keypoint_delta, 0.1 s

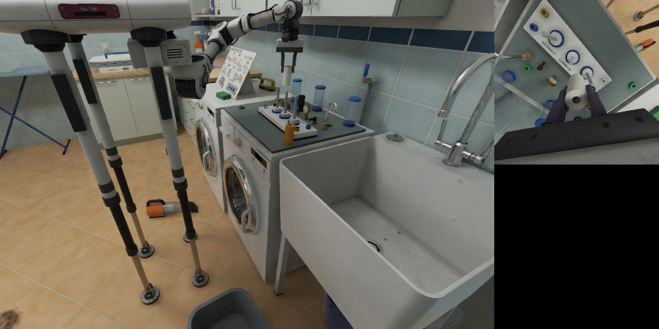R 180 207 1120, 0 100 0, -99 0 15, 35. Base. Camera 1307, 0 53 85, 100 1 0

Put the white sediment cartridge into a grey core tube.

R511499449467500505535500494
